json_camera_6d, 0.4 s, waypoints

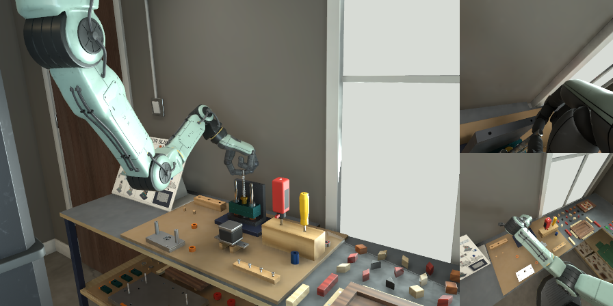R 51 81 1390, 12 96 26, 99 -12 -2, 0, tips 23 42 128, 26 65 131, 8 54 76, -13 52 67. Base. Camera 641, -6 -96 -26
{"arm": {"position": [0.051, 0.081, 1.390], "rotation": [-0.011, -0.257, 0.966, 0.993, -0.117, -0.020], "gripper": 0.000, "thumb": [0.023, 0.042, 0.128], "index": [0.026, 0.065, 0.131], "middle": [0.008, 0.054, 0.076], "ring": [-0.013, 0.052, 0.067]}, "base": [0.000, 0.000, 0.000]}

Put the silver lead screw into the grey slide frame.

{"arm": {"position": [0.050, 0.083, 1.390], "rotation": [-0.012, -0.258, 0.966, 0.993, -0.117, -0.019], "gripper": 0.000, "thumb": [0.025, 0.050, 0.125], "index": [0.027, 0.058, 0.126], "middle": [0.008, 0.054, 0.076], "ring": [-0.013, 0.052, 0.068]}, "base": [0.000, 0.000, 0.000]}
